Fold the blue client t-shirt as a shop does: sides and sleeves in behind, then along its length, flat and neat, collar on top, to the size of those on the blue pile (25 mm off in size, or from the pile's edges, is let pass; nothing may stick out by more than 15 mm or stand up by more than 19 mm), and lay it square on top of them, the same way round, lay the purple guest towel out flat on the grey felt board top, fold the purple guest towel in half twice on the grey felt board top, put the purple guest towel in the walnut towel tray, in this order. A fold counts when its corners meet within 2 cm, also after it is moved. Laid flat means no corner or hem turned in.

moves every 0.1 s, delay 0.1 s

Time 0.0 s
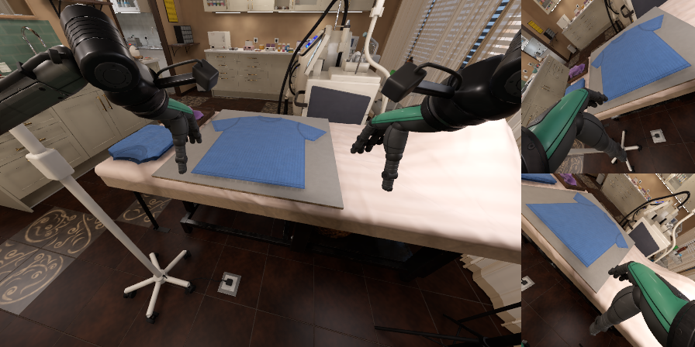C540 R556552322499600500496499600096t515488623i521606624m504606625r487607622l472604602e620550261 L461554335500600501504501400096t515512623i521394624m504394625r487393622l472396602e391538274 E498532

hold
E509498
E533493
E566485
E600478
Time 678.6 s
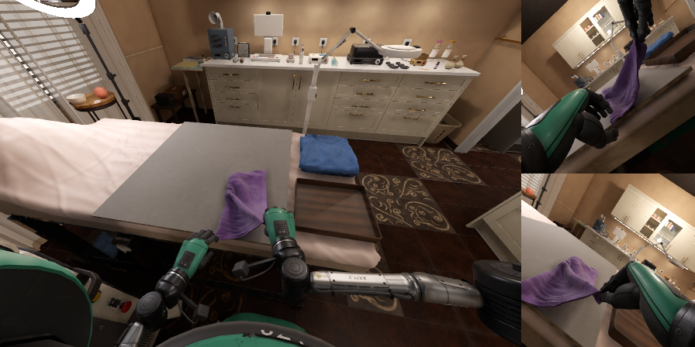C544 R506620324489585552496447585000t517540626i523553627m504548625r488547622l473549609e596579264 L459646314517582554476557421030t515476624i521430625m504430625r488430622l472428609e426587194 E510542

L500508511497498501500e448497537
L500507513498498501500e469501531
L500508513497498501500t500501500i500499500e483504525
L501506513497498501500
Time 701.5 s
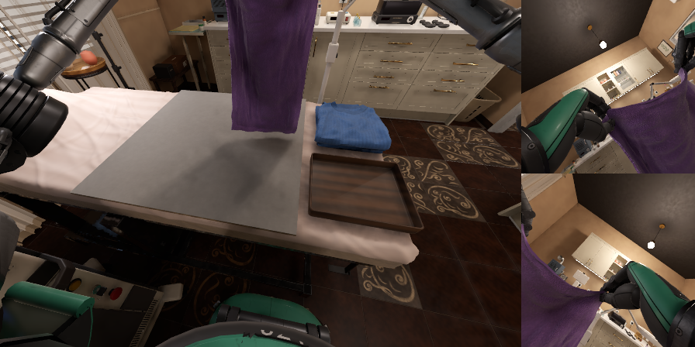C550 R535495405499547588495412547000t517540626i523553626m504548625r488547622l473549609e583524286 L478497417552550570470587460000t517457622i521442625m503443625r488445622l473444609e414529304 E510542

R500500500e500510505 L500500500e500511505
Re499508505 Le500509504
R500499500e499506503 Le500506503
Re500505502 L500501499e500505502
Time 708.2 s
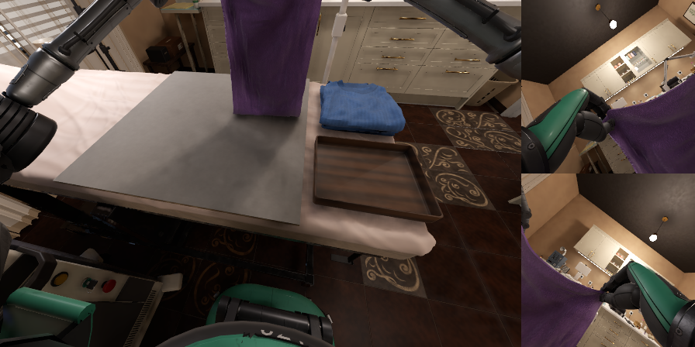C552 R535507397502551586497414551000t517540626i523553626m504548625r488547622l473549609e589530282 L475510412531551580481586452000t517457622i521442625m503442625r488446622l473444609e407536299 E510542

R496517482498500500500 L496517482
R496517482498500499500 L496516483498501501500
R496517483497500499500 L497517483497501501500
R496516483497500500500 L496516482
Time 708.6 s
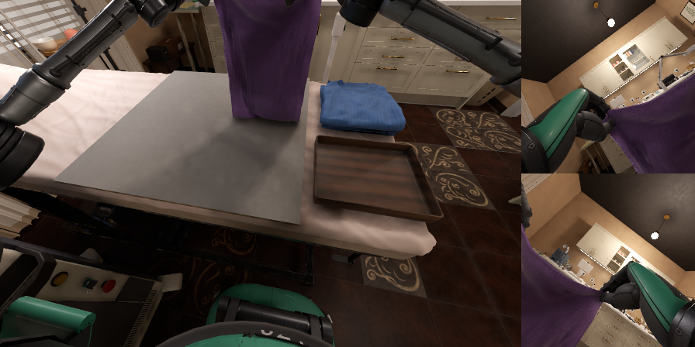C553 R533514390502553585496415553000t517540626i523553626m504548625r488547622l473549609e594534279 L473517404531553579480585451000t517457622i521442625m503442625r488446622l473444609e401540294 E510542

R495517482497500500500 L496516482498500501500e486503487
R496516482498500500500 L496516483497500501500e487500488
R496516482498500500500 L496516483
R496517482497500500500e507504494 L496517482498500501500
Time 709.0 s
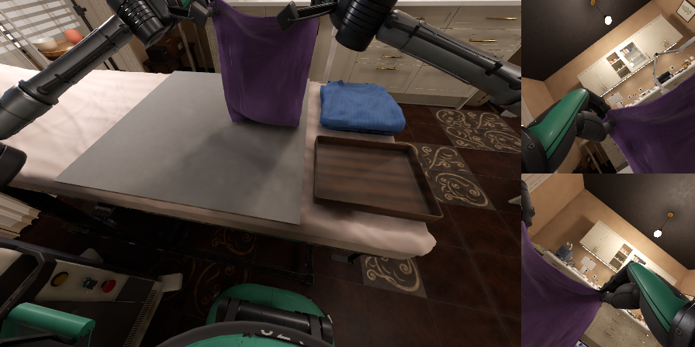C552 R531522382503556583496417556000t517540626i523553626m504548625r488547622l473549609e597537277 L472524397530556577479583448000t517457622i521442625m503442625r488446622l473444609e395542289 E510542

R496516483e507503494 L496516482498500501500
R495516482498500500500 L496515482498500501500
R495518482497500500500 L496516483497500501500
R496516483 L496515483
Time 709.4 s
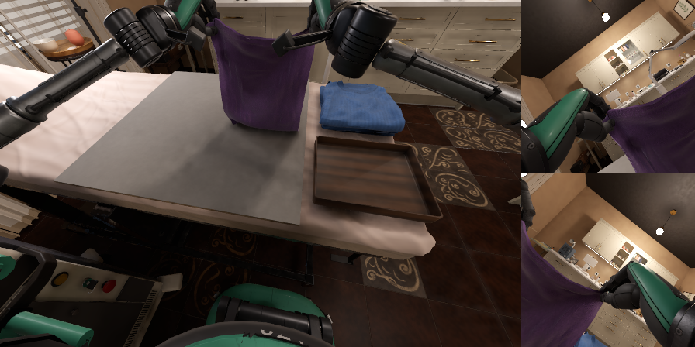C552 R529529375503559581496419559000t517540626i523553626m504548625r488547622l473549609e600539275 L470531390530559575478581446000t517457622i521442625m503442625r488446622l473444609e390544284 E510542

R497515485498500500500 L497514484498500500500
R497513486 L497513486
R497509489499500500500 L498509490499500501500
R498507492 L498506493499500501500
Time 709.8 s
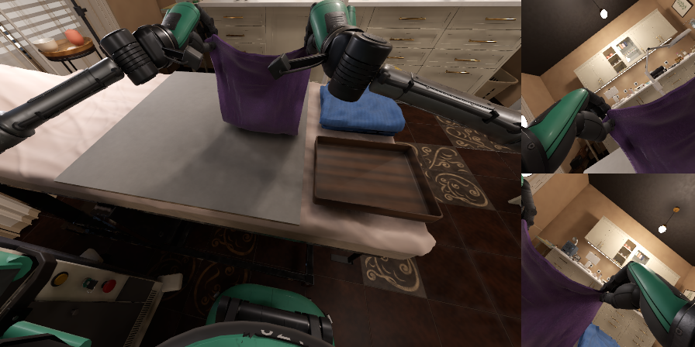C552 R528536369503561579496421561000t517540626i523553626m504548625r488547622l473549609e601542273 L469537383529561574478580443000t517457622i521442625m503442625r488446622l473444609e386544278 E510542

R499503496499500500500 L499503496
hold
hold
hold
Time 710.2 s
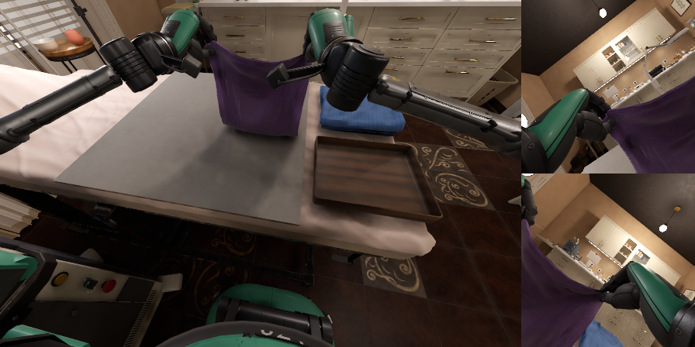C552 R527538367503562579496421562000t517540626i523553626m504548625r488547622l473549609e602543272 L468539381529561573478579443000t517457622i521442625m503442625r488446622l473444609e385544277 E510542

hold
hold
hold
hold
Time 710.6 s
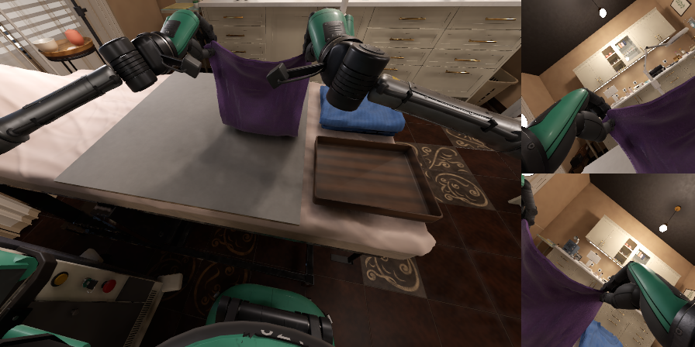C552 R527538367503562579496421562000t517540626i523553626m504548625r488547622l473549609e602543272 L468539382529562573478579443000t517457622i521442625m503442625r488446622l473444609e385544277 E510542

hold
R500500500
hold
R500501500e501495499 L500500500
Re500492497 L500501500e500495498
Re500492496 Le501492497
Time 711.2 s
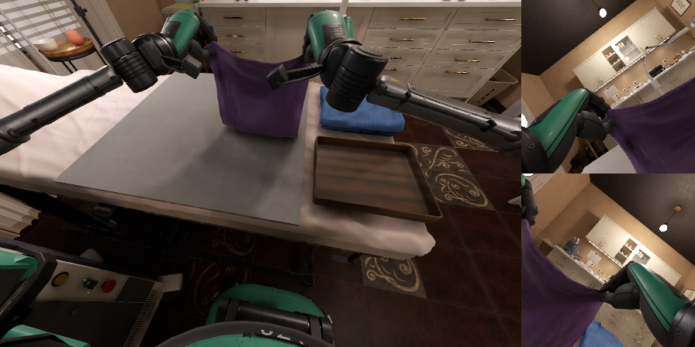C552 R527539367503562579496421562000t517540626i523553626m504548625r488547622l473549609e602543272 L468540382529562573478579443000t517457622i521442625m503442625r488446622l473444609e385545277 E510542

R500500499e499492495 Le501492497
Re499491494 Le502492497
Re498489493 Le502490496
R500501500e497488493 Le503489496
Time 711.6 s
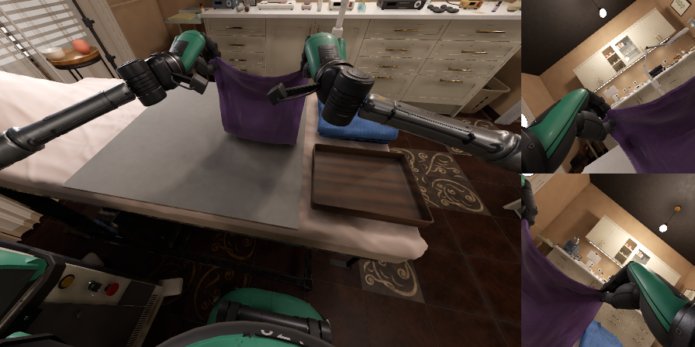C551 R528545370503561579496421562000t517540626i523553626m504548625r488547622l473549609e602546273 L469546385529561573478579443000t517457622i521442625m503442625r488446622l473444609e386548279 E510542

Re497487493 Le503489495
Re497486493 Le503489495
R500500499e497486493 Le504489495
Re497486493 Le504489495
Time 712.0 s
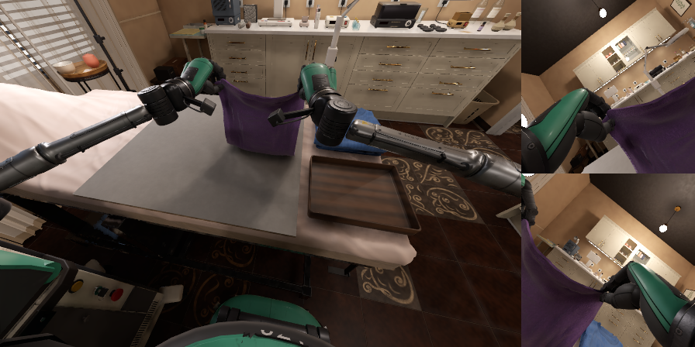C549 R529555374503561579496421562000t517540626i523553626m504548625r488547622l473549609e601550274 L469556389529561573477579443000t517457622i521442625m503442625r488446622l473444609e388553281 E510542

Re496486493 L501500499e504489495
Re496486493 Le505490495
Re496486494 Le505490495
R500500499e496486494 Le505491495
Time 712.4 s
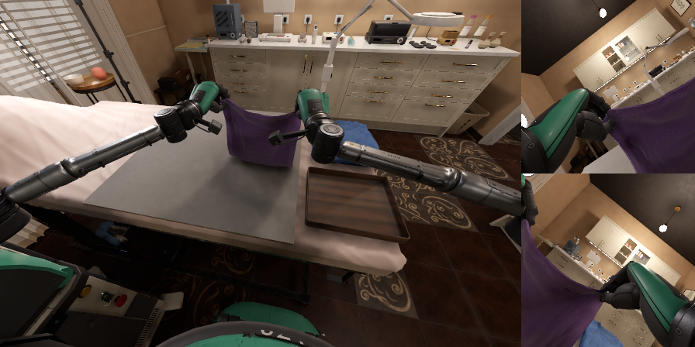C546 R530565378503561579496421562000t517540626i523553626m504548625r488547622l473549609e600555275 L471566392529562573477579443000t517457622i521442625m503442625r488446622l473444609e391558283 E510542

Re496486495 L500500500e506491495
Re495486495 Le506491495
Re495487496 Le506492495
Re496489496 Le505494496
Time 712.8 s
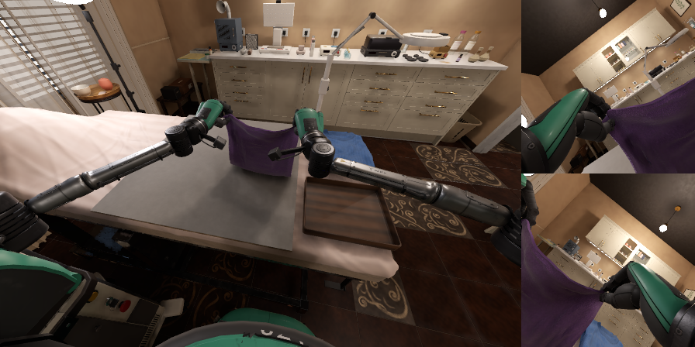C545 R530575381503561579496421562000t517540626i523553626m504548625r488547622l473549609e599558276 L471576396529562573477579443000t517457622i521442625m503442625r488446622l473444609e394564284 E510542

R500500499e497492497 L500500499e504496497
Re498494498 Le503497497
R499499500 L500498500
R500498500
